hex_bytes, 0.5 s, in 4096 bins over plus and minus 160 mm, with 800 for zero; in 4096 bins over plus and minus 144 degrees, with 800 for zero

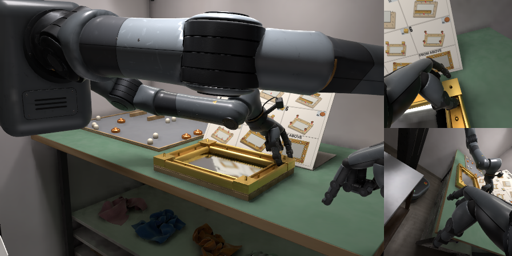R 293 289 590, -2 100 0, -62 -1 78, 71, tips 17 -13 122, 29 105 124, 6 43 75, -13 40 67. L 262 346 1021, 30 92 -25, -50 -7 -86, 36, tips 17 -10 124, 27 -82 125, 6 -44 73, -13 -40 66. Base. Camera 393, 0 25 97, 100 -1 0

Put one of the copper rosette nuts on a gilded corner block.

8008008008008008004588008008008008008008008008008008008008DD8235CB8008008009EE80080080080080080080080480E800800800800800800
